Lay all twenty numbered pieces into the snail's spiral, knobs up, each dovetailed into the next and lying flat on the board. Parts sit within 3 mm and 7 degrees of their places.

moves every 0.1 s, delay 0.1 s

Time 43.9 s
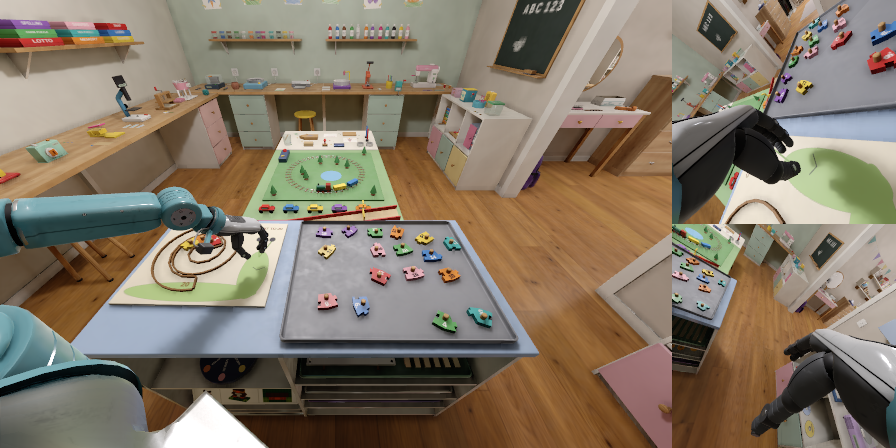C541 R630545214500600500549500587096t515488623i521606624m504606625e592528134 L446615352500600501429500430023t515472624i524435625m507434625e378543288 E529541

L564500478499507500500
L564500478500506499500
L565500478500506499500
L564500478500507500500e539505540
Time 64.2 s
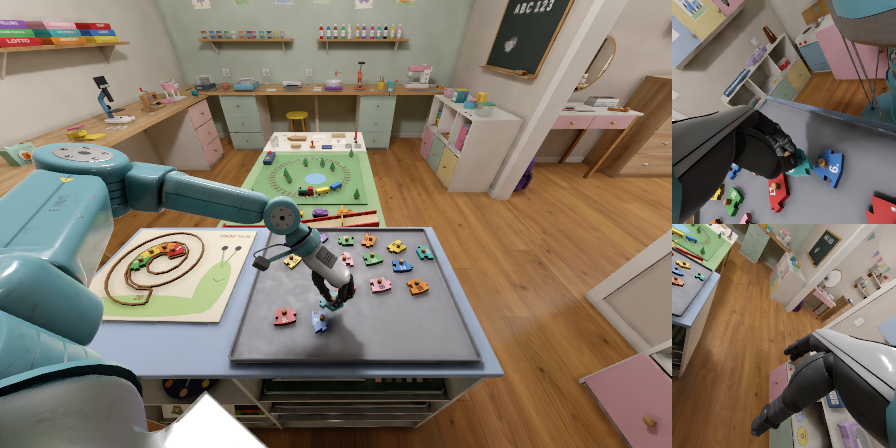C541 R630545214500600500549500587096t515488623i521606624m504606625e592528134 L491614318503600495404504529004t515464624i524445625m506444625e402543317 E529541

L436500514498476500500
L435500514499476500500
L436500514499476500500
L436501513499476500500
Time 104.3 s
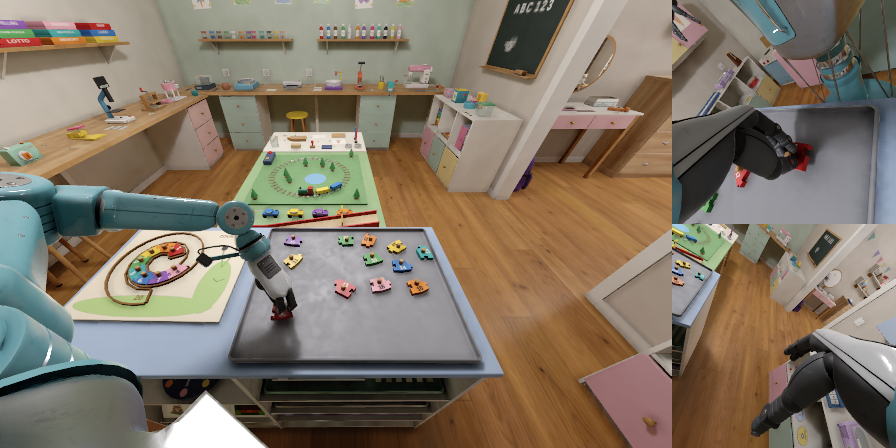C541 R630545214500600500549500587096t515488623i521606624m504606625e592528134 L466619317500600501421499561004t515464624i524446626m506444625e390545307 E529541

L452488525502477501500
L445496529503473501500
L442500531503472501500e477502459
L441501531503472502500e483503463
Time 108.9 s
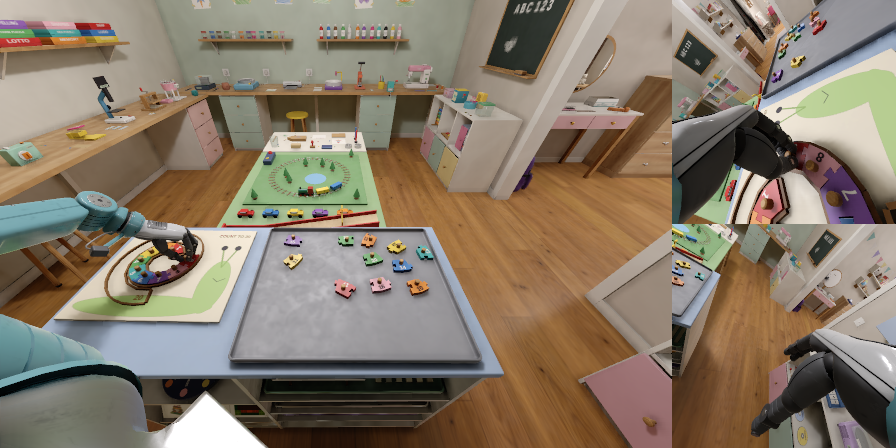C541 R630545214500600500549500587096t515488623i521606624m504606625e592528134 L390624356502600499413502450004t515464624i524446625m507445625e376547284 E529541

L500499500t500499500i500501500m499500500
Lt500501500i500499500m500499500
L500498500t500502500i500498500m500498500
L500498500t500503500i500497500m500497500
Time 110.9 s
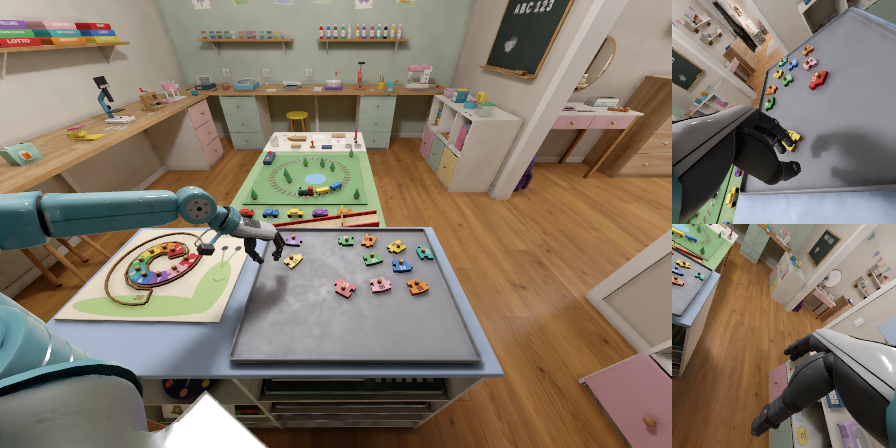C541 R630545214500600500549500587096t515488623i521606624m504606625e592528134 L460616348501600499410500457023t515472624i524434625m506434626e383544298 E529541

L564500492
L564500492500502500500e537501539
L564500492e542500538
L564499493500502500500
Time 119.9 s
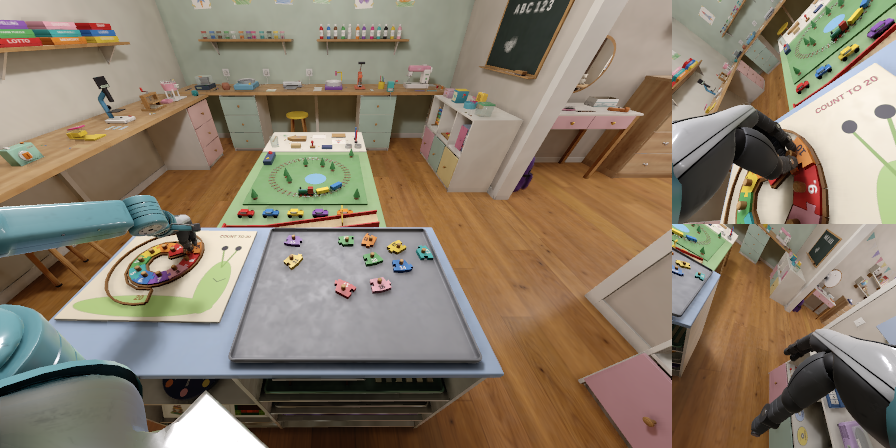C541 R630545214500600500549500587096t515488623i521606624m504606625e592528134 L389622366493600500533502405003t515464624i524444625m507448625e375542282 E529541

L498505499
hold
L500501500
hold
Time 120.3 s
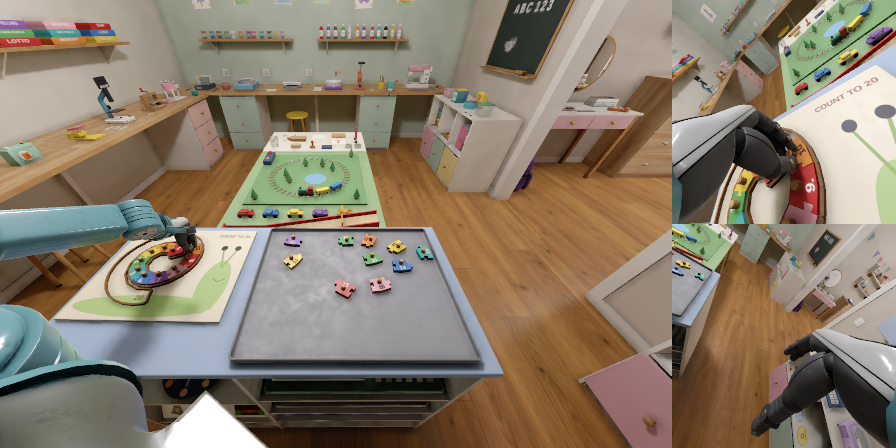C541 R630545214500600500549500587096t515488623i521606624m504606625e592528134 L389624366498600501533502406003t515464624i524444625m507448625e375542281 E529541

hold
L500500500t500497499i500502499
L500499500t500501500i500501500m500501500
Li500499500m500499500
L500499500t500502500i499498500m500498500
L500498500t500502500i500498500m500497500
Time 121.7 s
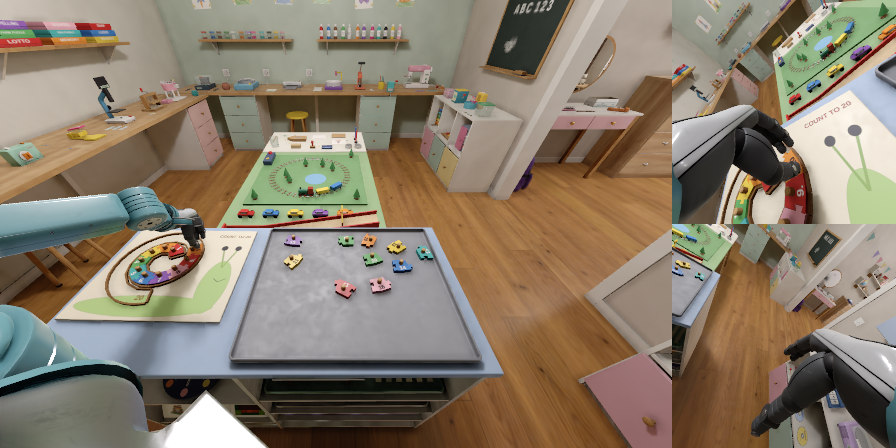C541 R630545215500600500549500587096t515488623i521606624m504606625e592528134 L401616365499600502525502403023t515472624i524434626m507434625e374542280 E529541

L561501494499511500500
L561500494499512499500
L561500493500512499500
L562500493500511499500
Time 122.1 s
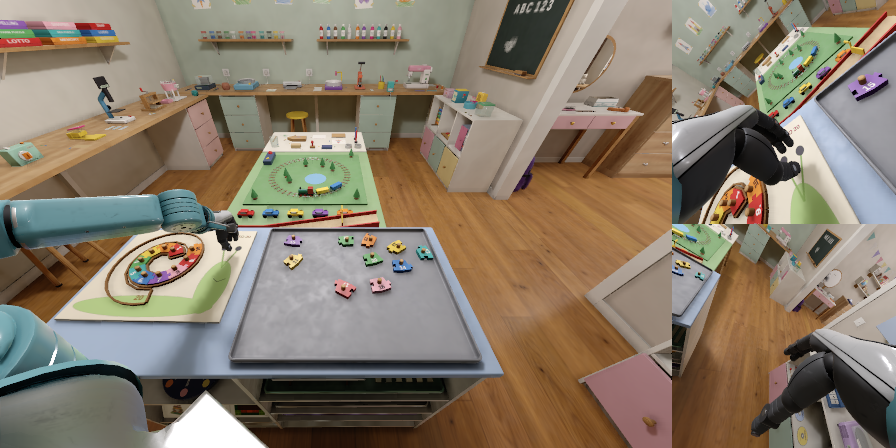C541 R630545214500600500549500587096t515488623i521606624m504606625e592528134 L426615362499600501509501400023t515472624i524434626m507434625e378543288 E529541

L561500494499511500500
L559500494499511500500
L555500494499511499500
L547501495500509499500
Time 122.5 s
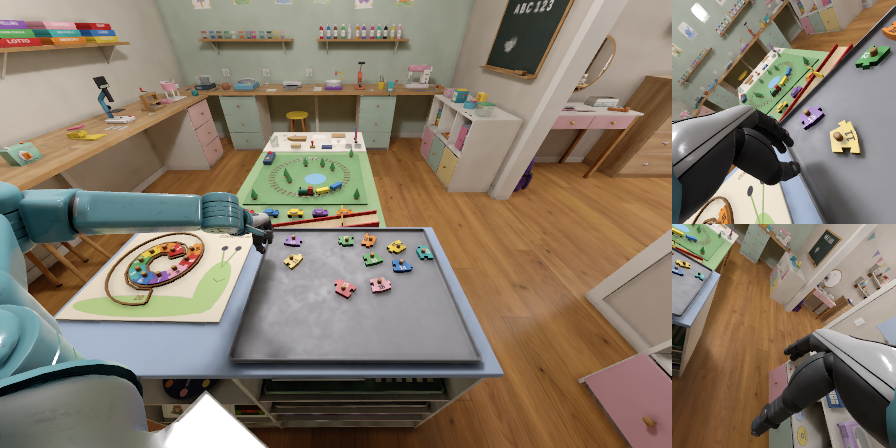C541 R630545214500600500549500587096t515488623i521606624m504606625e592528134 L451616359499600500493500400023t515472624i524434626m507434625e386545301 E529541

L538502496500507500500
L526506497500505500500e516501516
L515509499
L506506500500501499500
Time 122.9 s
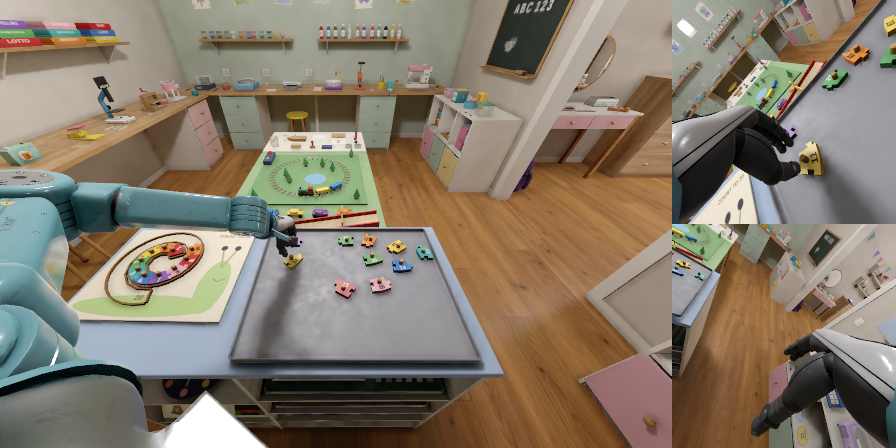C541 R630545214500600500549500587096t515488623i521606624m504606625e592528134 L466618358499600501483500401023t515472624i524434626m507434625e395546311 E529541

hold
hold
L499508500t500498501i500503500m500503500
L499516500t500496501i500506500m500506500
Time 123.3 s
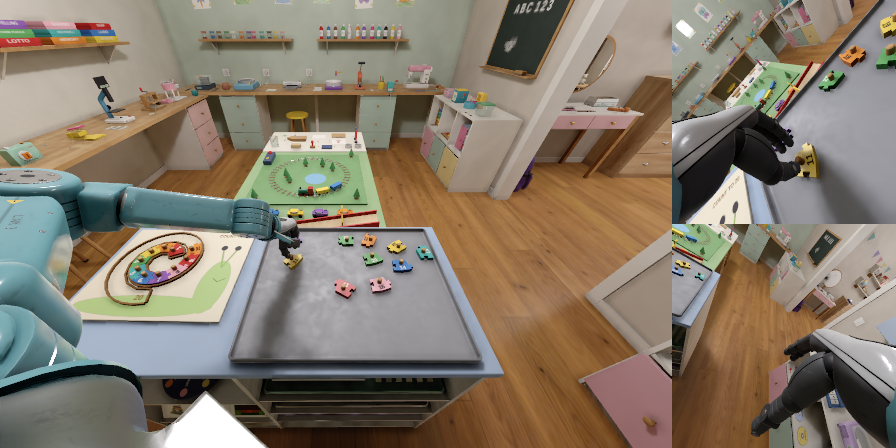C541 R630545214500600500549500587096t515488623i521606624m504606625e592528134 L466619358500600500483500401022t515472624i524435626m507435625e396547312 E529541

L499518500t500495500
L500513500t500494500i500506500m500506500
L499507500t500494500i500506500m500506500
L500503500t500495500i500506500m500506500
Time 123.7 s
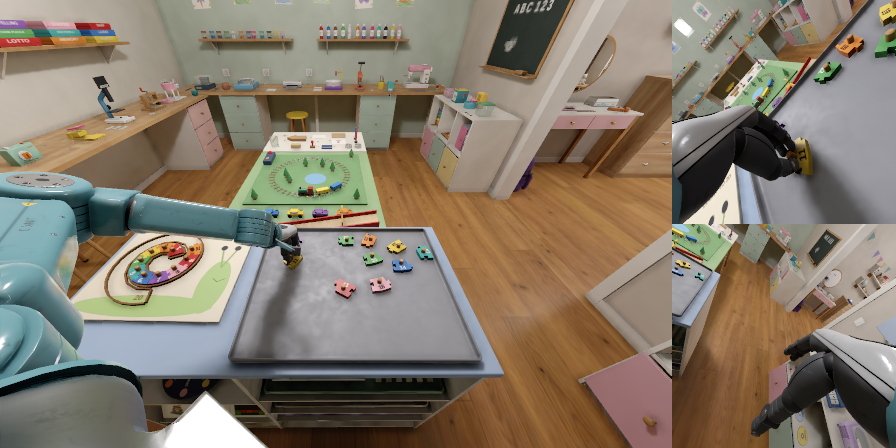C541 R630545214500600500549500587096t515488623i521606624m504606625e592528134 L466625358500600500483500401009t515466625i524442626m507442626e397549312 E529541

Lt500494500i500506500m500506500
Lt500497499i500502499m500501499
Lt501493497i499503498m499502498
Lt501492497i499503498m499503498
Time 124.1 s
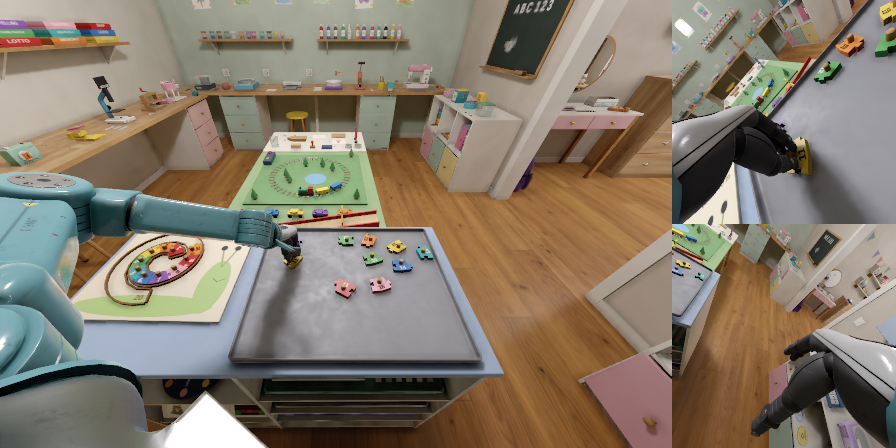C541 R630545214500600500549500587096t515488623i521606624m504606625e592528134 L466625358500600500483500401005t515465625i524445626m507445626e397549312 E529541

Lt501491497
L500495500t501493498i499505499m500504499
L499486500
L492478502500496501500
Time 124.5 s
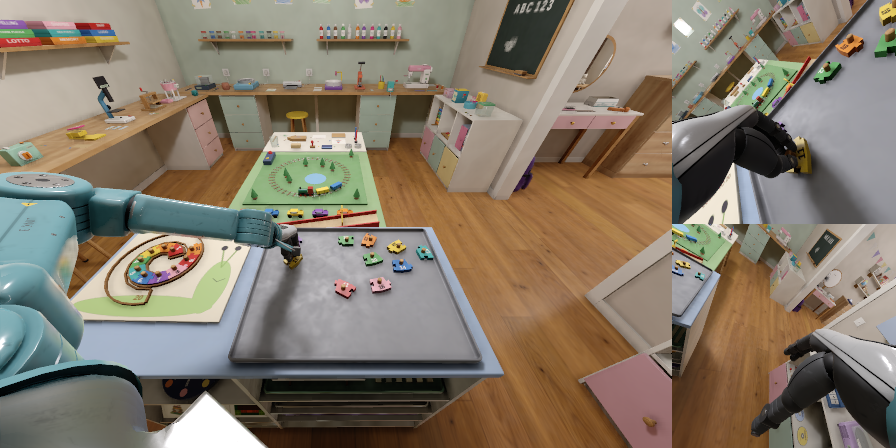C541 R630545214500600500549500587096t515488623i521606624m504606625e592528134 L466624358500600500483500401003t515463624i524445626m506445625e397549312 E529541

L480474504501490502500
L465479508502482502500
L450488512502474502500
L441496513501469503500
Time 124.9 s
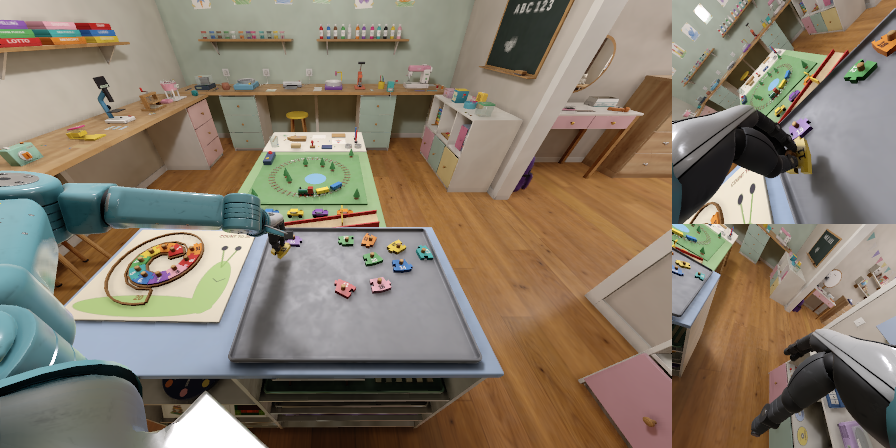C541 R630545214500600500549500587096t515488623i521606624m504606625e592528134 L452614361498600502507502400003t515463624i524445626m506446625e390546307 E529541

L437499514501468503500
L437499515501468503500
L436500515500467504500
L437500514500467504500
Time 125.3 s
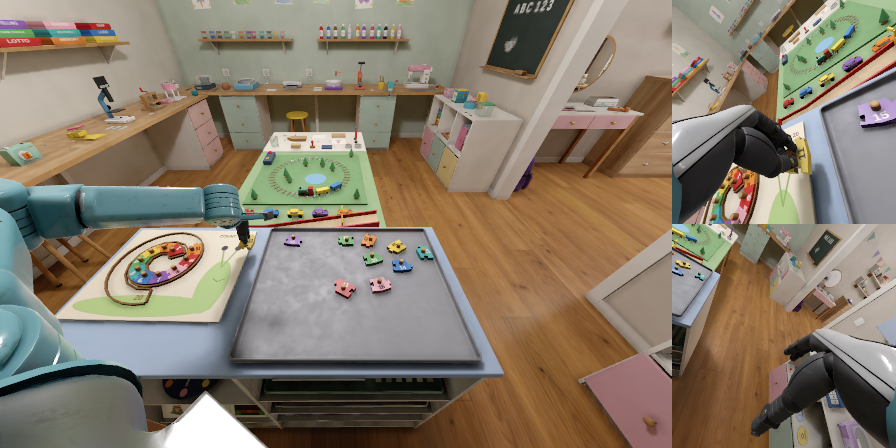C541 R630545214500600500549500587096t515488623i521606624m504606625e592528134 L429614366494600501546504411003t515463624i524445626m506446625e387545302 E529541

L437500515500467504500
L438500515500468503500
L440500514499470503500
L446502513499473504500e508499510
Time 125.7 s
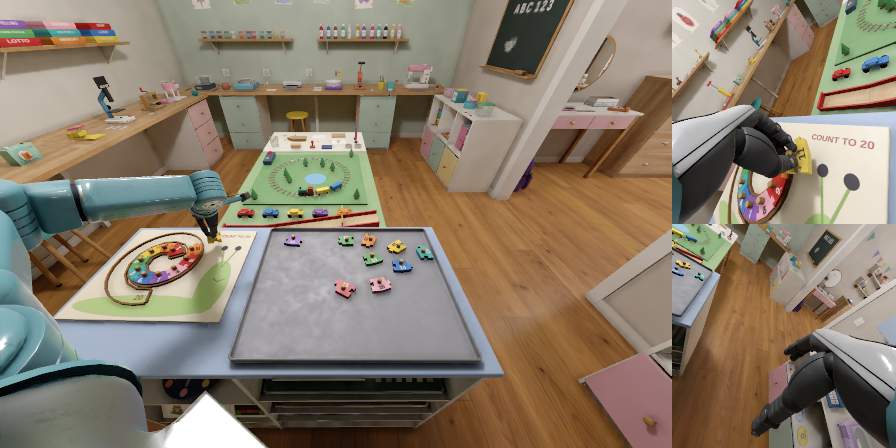C541 R630545214500600500549500587096t515488623i521606624m504606625e592528134 L400614372490599495584506446003t515463624i524445626m506446625e387545303 E529541

L455504511499477504500
L469507509499483503500
L482512505498490503500
L492511503499496503500
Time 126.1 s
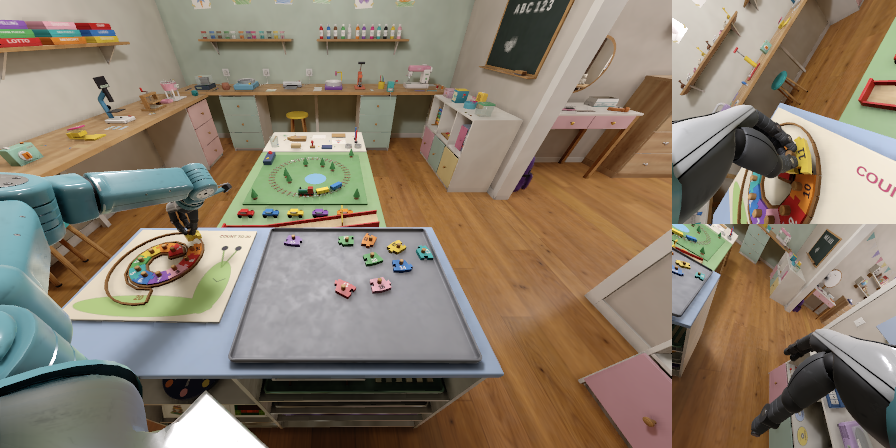C541 R630545214500600500549500587096t515488623i521606624m504606625e592528134 L386616376488599490594508468003t515463624i524445626m506446625e391546307 E529541

hold
hold
hold
hold
L501503499501502500500
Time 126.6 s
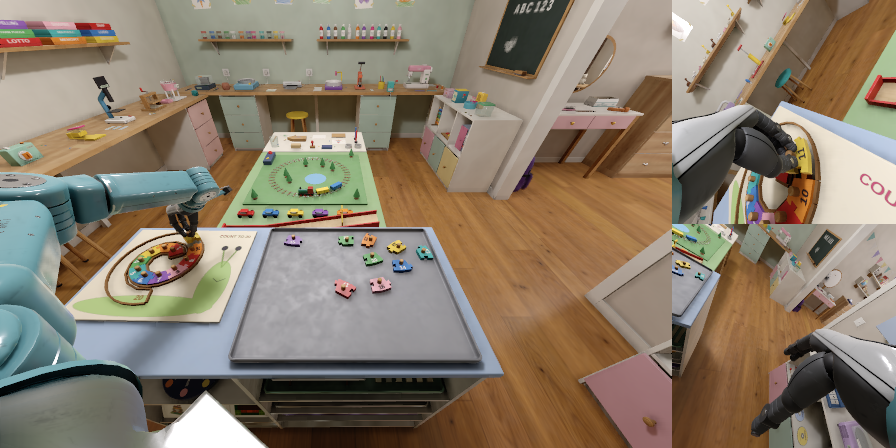C541 R630545214500600500549500587096t515488623i521606624m504606625e592528134 L385618376486598490595510470003t515463624i524445626m506446625e393547309 E529541

L501505497503504500500
L500506497
L500505499501502500500
L502503499
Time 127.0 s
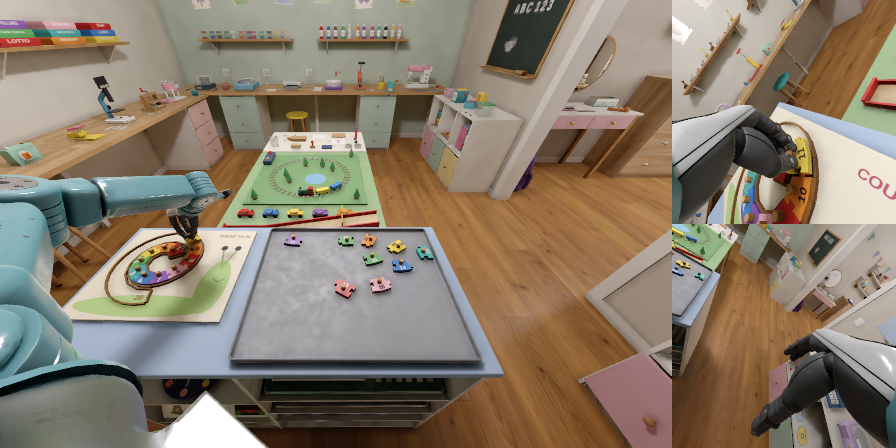C541 R630545214500600500549500587096t515488623i521606624m504606625e592528134 L385620375486599493594511467003t515463624i524445626m506446625e391547307 E529541

L503501498500502500500
L500500498t500493498i498505498m500502499
L498500499500502500500
L498500499
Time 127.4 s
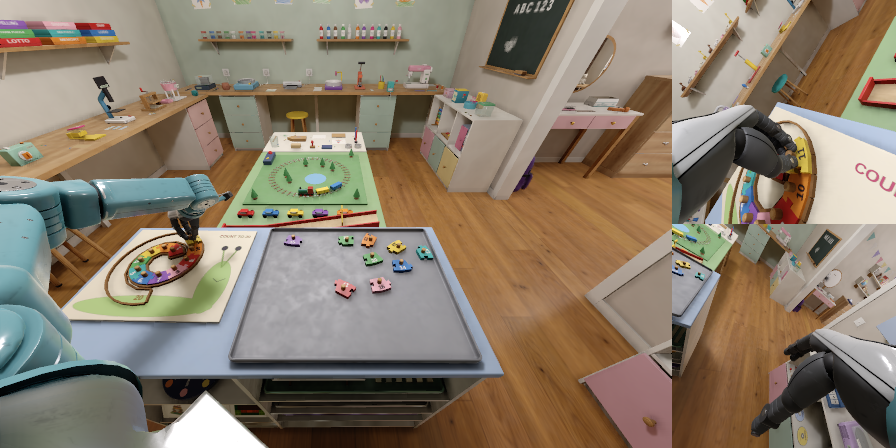C541 R630545214500600500549500587096t515488623i521606624m504606625e592528134 L386621375485599493593511465003t515463624i524445626m506446625e391547307 E529541

L498500499
L499501499
L499502500
L498503500500500497500
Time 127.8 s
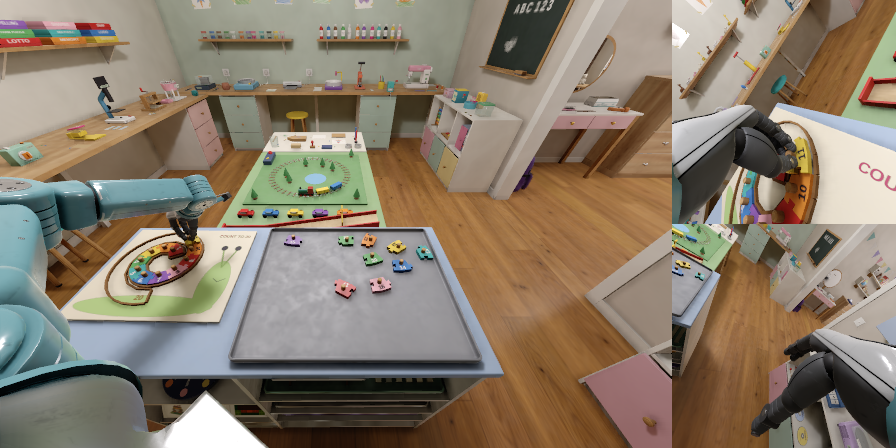C541 R630545214500600500549500587096t515488623i521606624m504606625e592528134 L385621374485599493592511464003t515463624i524445626m506446625e390547306 E529541

L497503500501500494500
L498502500502499494500
L500501500503499496500
L501501501503500497500
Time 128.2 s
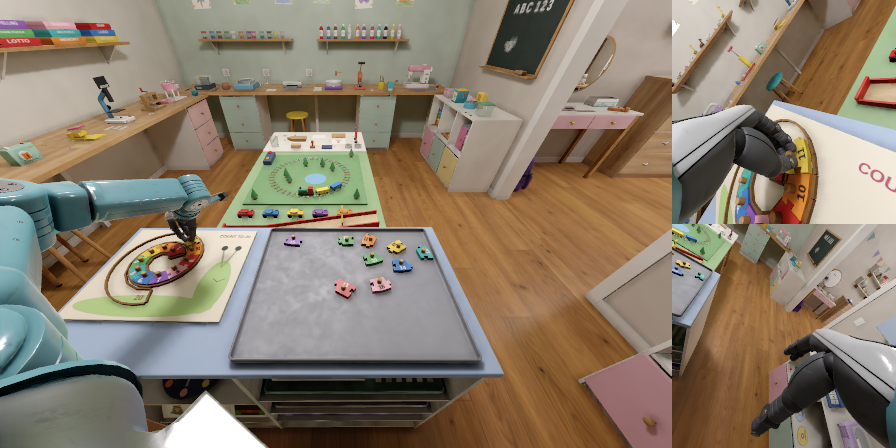C541 R630545214500600500549500587096t515488623i521606624m504606625e592528134 L384622374491599494593506464003t515463624i524445626m506446625e389547305 E529541

L500501500504501497500
L499502499505500496500
L499503499505500496500
L499504499503500497500
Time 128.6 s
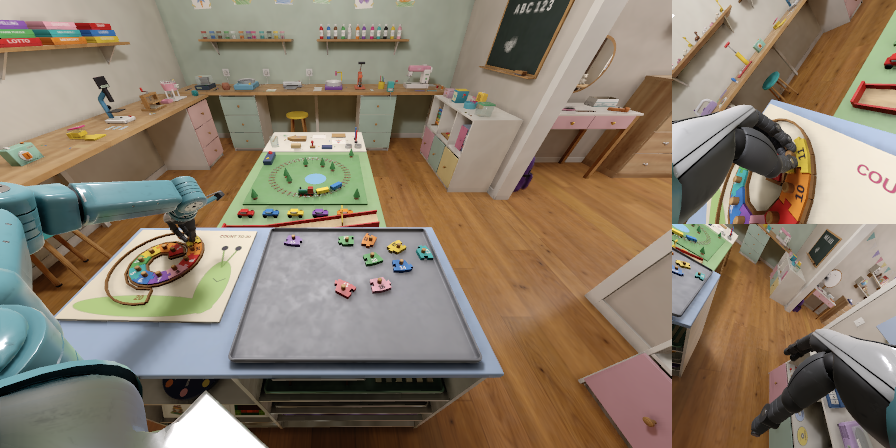C541 R630545214500600500549500587096t515488623i521606624m504606625e592528134 L384623375496600500593504464003t515463624i524445626m506446625e387546302 E529541

L498505499502500498500
hold
hold
hold
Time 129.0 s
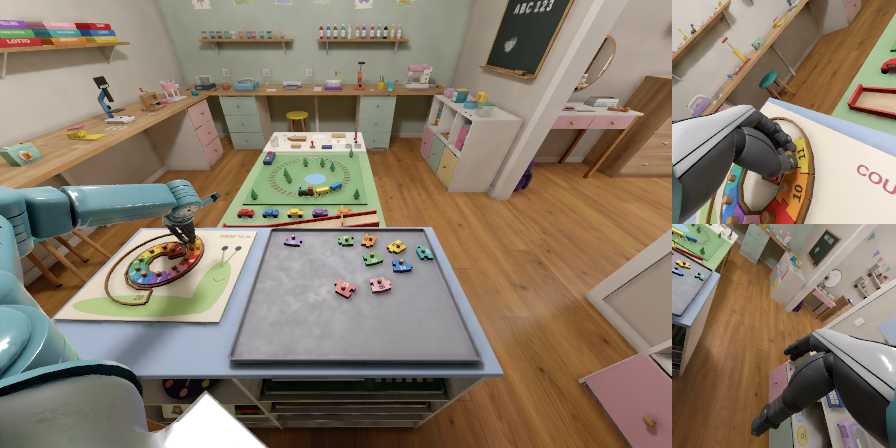C541 R630545214500600500549500587096t515488623i521606624m504606625e592528134 L384624374499600504593502464004t515464625i524444626m506446625e385546301 E529541

Lt500495499i499504499
L500500500t500498500i500501500m500501500
Lt500501500i500499500m500499500
L500499500t500501500i500499500m500498500
L500498500t500502500i500498500m500498500
L500496500t500502500i500498500m500497500
L500492500t500506500i499493500m500493500
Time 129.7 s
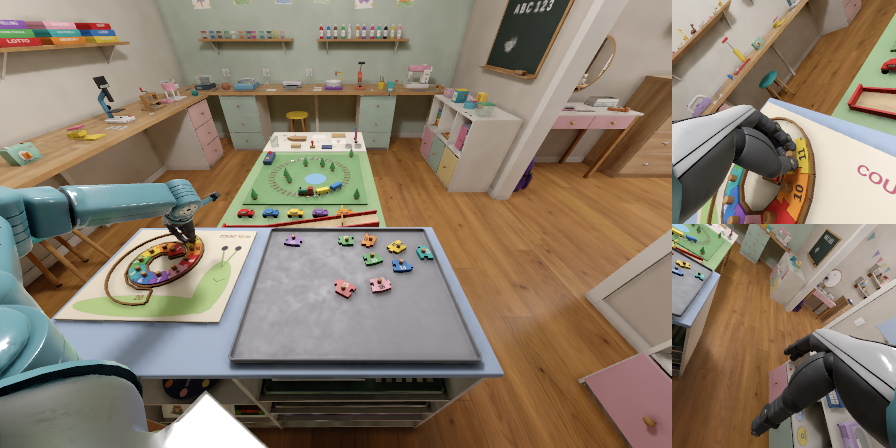C541 R630545214500600500549500587096t515488623i521606624m504606625e592528134 L384623374499600503593502464007t515466625i524443626m506444626e385546300 E529541

L502486500t500508500i500491500m500491500
L514482500500502500500t500505500
L528482500500504500500i500497500
L545489501499505500500
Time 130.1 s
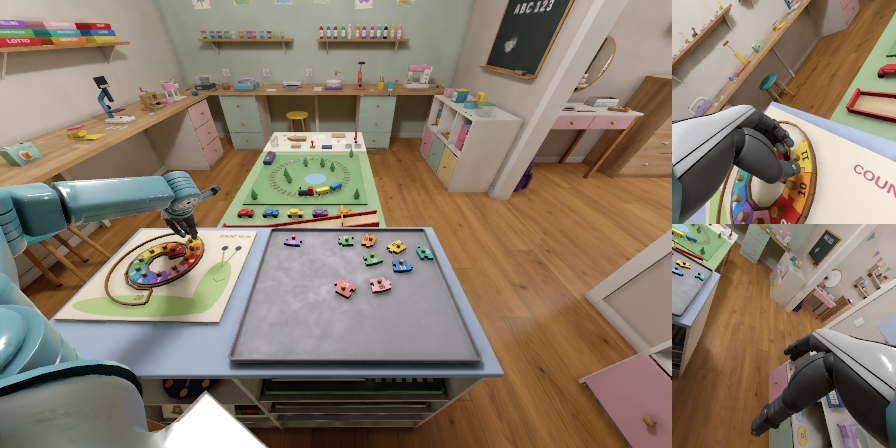C541 R630545214500600500549500587096t515488623i521606624m504606625e592528134 L388617374499600504593502463023t515472625i524434626m506435626e384545299 E529541

L557496502499506500500
L563500502499507500500
L564500501499508500500e523500525
L565500501499508500500e527502526
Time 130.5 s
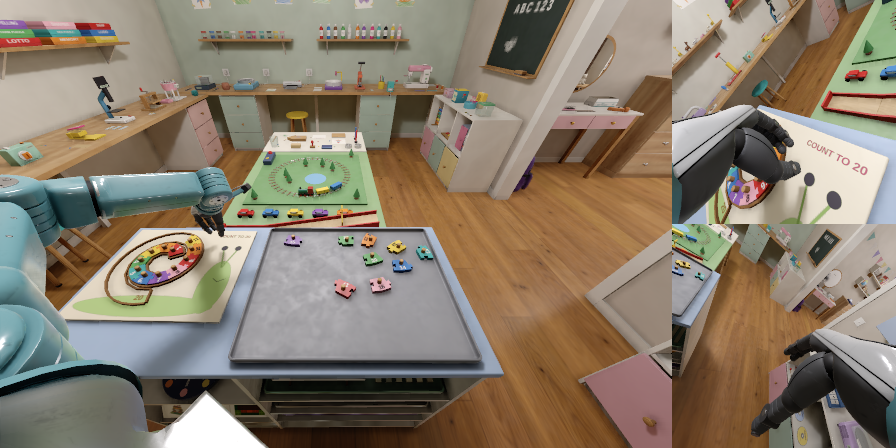C541 R630545214500600500549500587096t515488623i521606624m504606625e592528134 L411615375499600503589502454023t515472625i524434626m506434626e389546305 E529541

L565499502500507500500e530502526
L564502501499507499500
L564500502499508499500
L564500501499508500500
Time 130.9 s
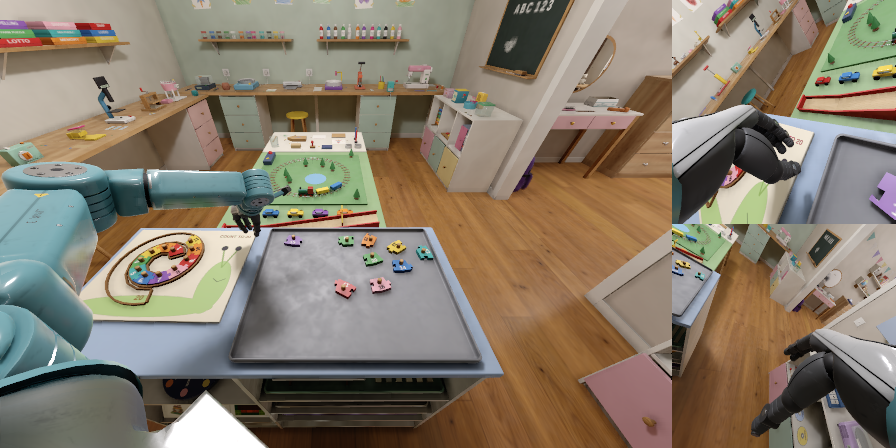C541 R630545214500600500549500587096t515488623i521606624m504606625e592528134 L441616376500600502583501444023t515472625i524434626m506434626e406547319 E529541

L565500501500508500500e543503522
L565500501500507500500e546502520
L565500502500507500500e548503517
L565500502499508500500e549504513
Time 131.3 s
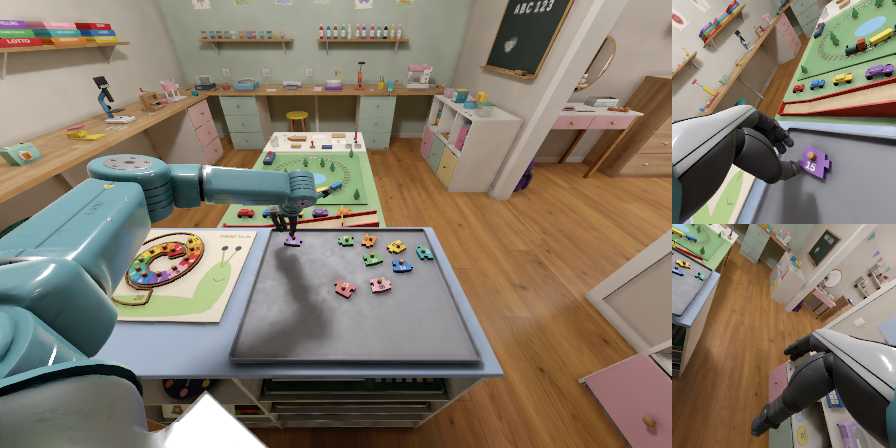C541 R630545214500600500549500587096t515488623i521606624m504606625e592528134 L468615376500600502576501435023t515472625i524434626m506434626e425549327 E529541

L564500502499508499500e551503510
L562500501500507499500
L559500501500507500500
L552501501500506500500
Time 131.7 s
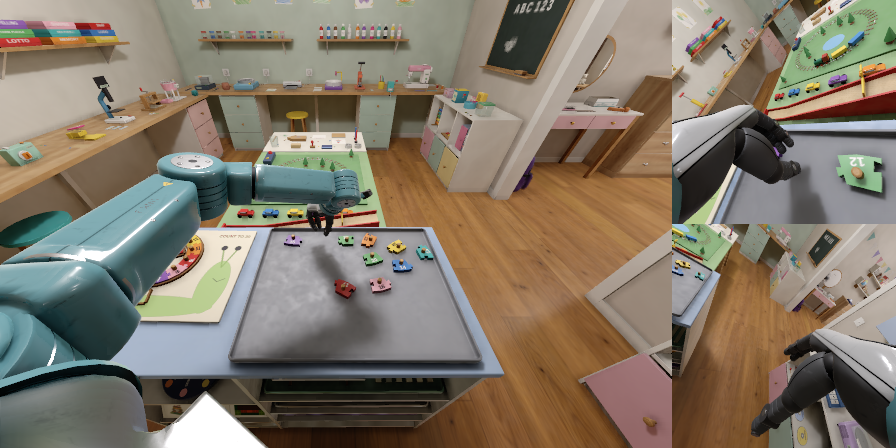C541 R630545214500600500549500587096t515488623i521606624m504606625e592528134 L491615376500600501570500428023t515472625i524434626m506434626e441550330 E529541

L542502500500505500500
L528505500500504500500
L516508501
L507507501
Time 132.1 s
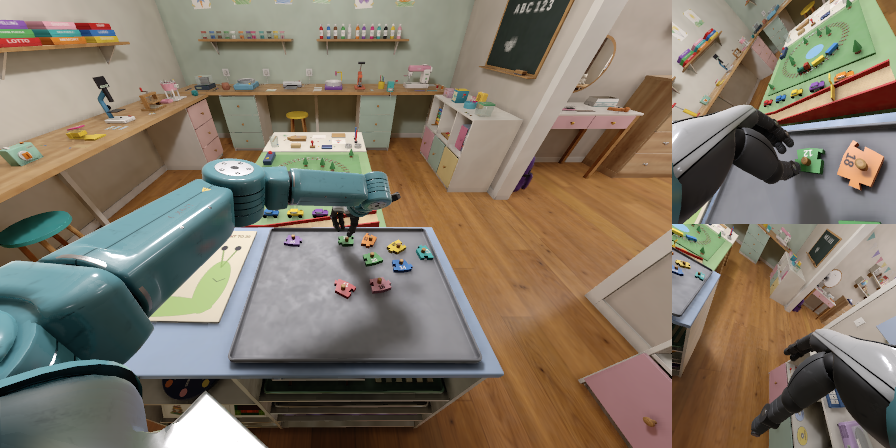C541 R629545214500600500549500587096t515488623i521606624m504606625e592528134 L507617377499600500565500424023t515472625i524434626m506434626e458553329 E529541

hold
hold
hold
L500508500t500493500i500507500m500506500
L500516500
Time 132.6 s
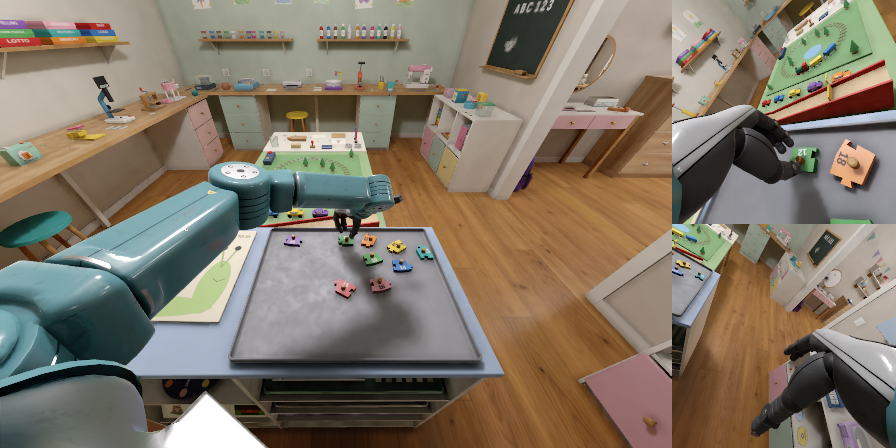C541 R630545214500600500549500587096t515488623i521606624m504606625e592528134 L508618377500600500565500424023t515472625i524434626m506434626e459554328 E529541

L500518500t500493499i500508499m500506499e503506498
L500514500t500494499i500508499m500506499e503503498
Lt500495500i500507500m500505500
L500502500i500506500m500505500
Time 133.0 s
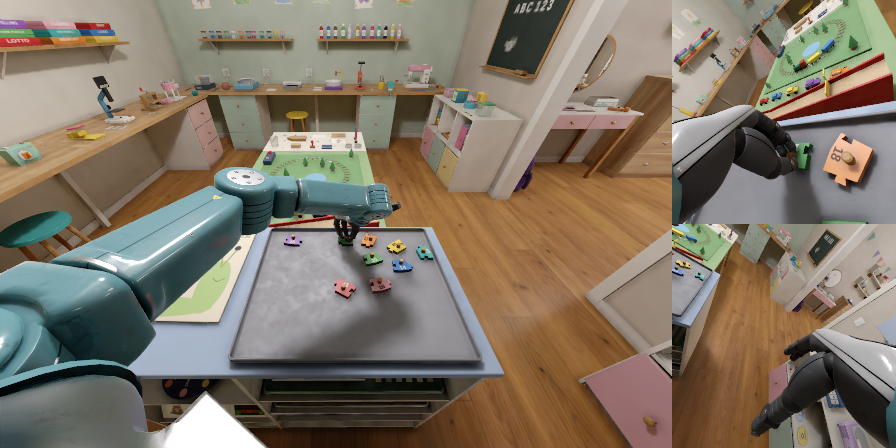C541 R630545214500600500549500587096t515488623i521606624m504606625e592528134 L508624377500600500565500424007t515465624i524443626m506441625e461555328 E529541

Lt500498499i500501499m500500499
Lt501494497i499502498m500501498
L500501500i499501498
Lt501492498i499504499m500505499
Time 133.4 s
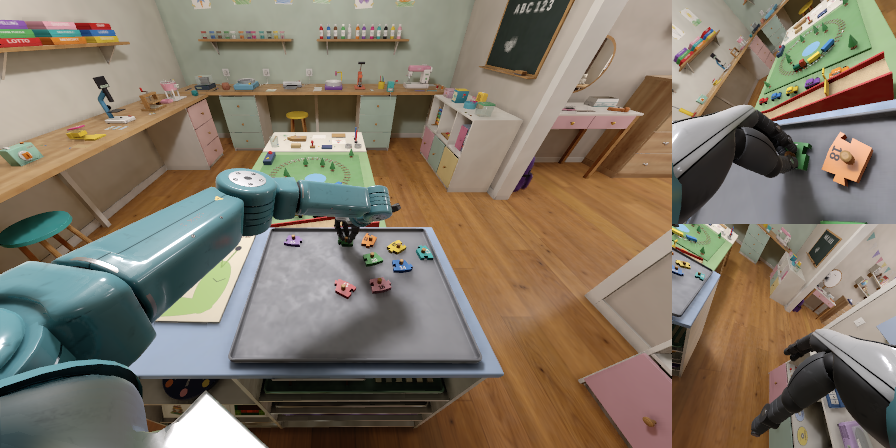C541 R630545214500600500549500587096t515488623i521606624m504606625e592528134 L508625377500600500565500424004t515463624i524446625m506442625e461556328 E529541

hold
L499495500
L499487500
L493479501499501500500
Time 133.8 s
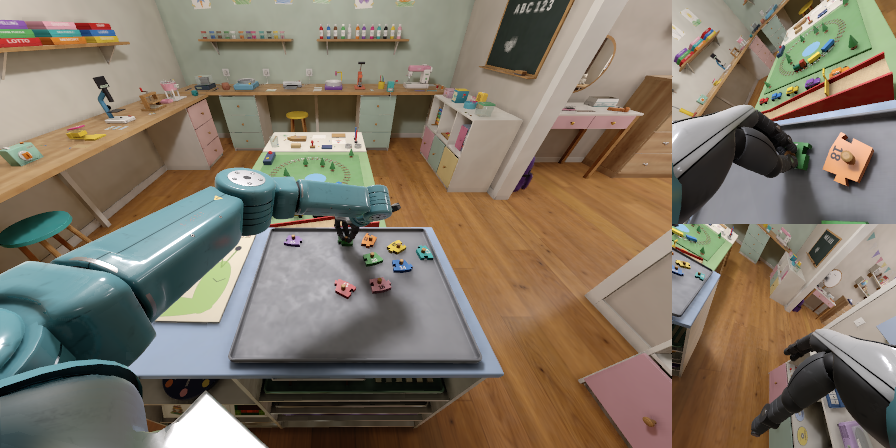C541 R630545214500600500549500587096t515488623i521606624m504606625e592528134 L508624377500600500565500424003t515463624i524446626m507443626e461556328 E529541

L482475501
L466478501498502500500
L451487502498503500500
L441495503498504500500e442491500
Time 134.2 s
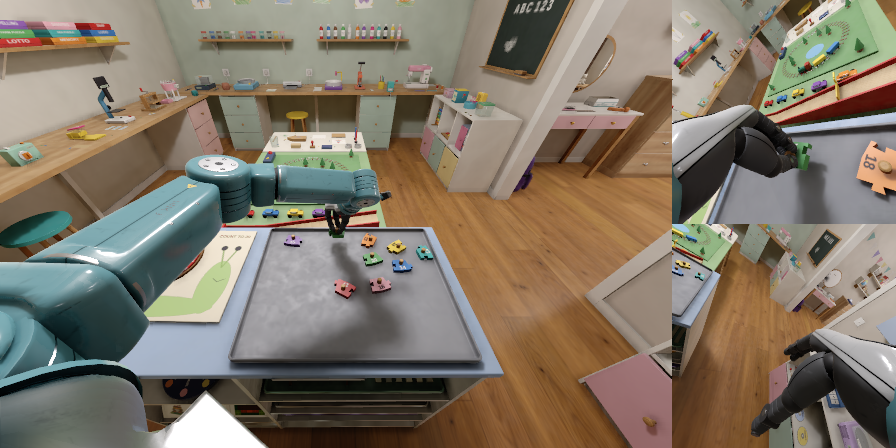C541 R630545214500600500549500587096t515488623i521606624m504606625e592528134 L498615377500600498563499422003t515463624i524446626m507443626e451551330 E529541

L437499503498504501500e442491495
L437500502497504501500
L437500502497504500500
L437500502497503500500
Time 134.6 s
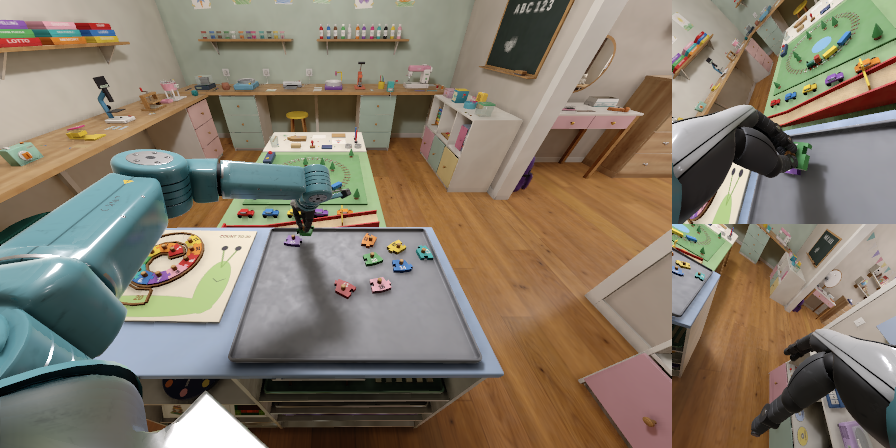C541 R630545214500600500549500587096t515488623i521606624m504606625e592528134 L469614378499600495558496418003t515463624i524446626m507443626e421547326 E529541

L436500502498503501500
L437500502498504501500
L437500502498504501500
L437500503498504501500
